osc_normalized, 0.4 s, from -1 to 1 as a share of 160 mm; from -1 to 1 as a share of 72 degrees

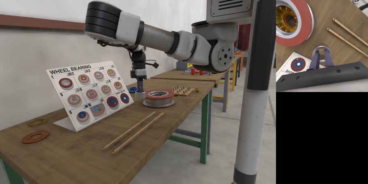R 586 -67 110, 1 0 -100, -71 71 -1, 16. Base. Camera 127 597 324, 56 -79 -25, -82 -56 -7

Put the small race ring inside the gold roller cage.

[-0.058, -0.612, -0.012, 0.000, 0.000, 0.000, 0.66, 0.000, 0.000, 0.000]
